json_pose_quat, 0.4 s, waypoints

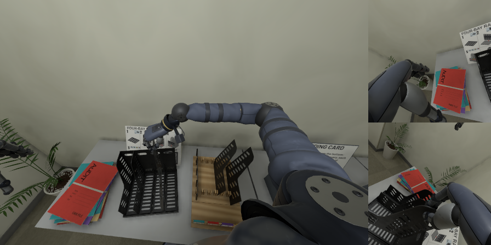R 479 -53 1191, 8 12 -99, 25 96 14, 0, tips 15 41 124, 23 53 126, 7 53 125, -10 43 56, -22 42 51. L 470 310 1328, 0 0 -100, -100 0 0, 96, tips 15 12 123, 21 -106 124, 4 -106 125, -12 -107 122, -28 -104 102. Base. Head -26 43. Camera 126 -35 1655, 66 -32 -68, -43 -90 0
{"right": {"position": [0.479, -0.053, 1.191], "rotation": [0.030, 0.128, 0.989, 0.065], "gripper": 0.000, "thumb": [0.015, 0.041, 0.124], "index": [0.023, 0.053, 0.126], "middle": [0.007, 0.053, 0.125], "ring": [-0.010, 0.043, 0.056], "little": [-0.022, 0.042, 0.051]}, "left": {"position": [0.470, 0.310, 1.328], "rotation": [0.000, -0.708, 0.706, 0.001], "gripper": 0.096, "thumb": [0.015, 0.012, 0.123], "index": [0.021, -0.106, 0.124], "middle": [0.004, -0.106, 0.125], "ring": [-0.012, -0.107, 0.122], "little": [-0.028, -0.104, 0.102]}, "base": [0.000, 0.000, 0.000], "head": [-0.449, 0.752]}

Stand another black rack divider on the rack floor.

{"right": {"position": [0.518, 0.005, 1.182], "rotation": [0.024, 0.183, 0.980, 0.072], "thumb": [0.021, 0.077, 0.104], "index": [0.018, 0.032, 0.115], "middle": [0.005, 0.035, 0.114], "ring": [-0.011, 0.042, 0.056]}, "left": {"position": [0.469, 0.310, 1.328]}}
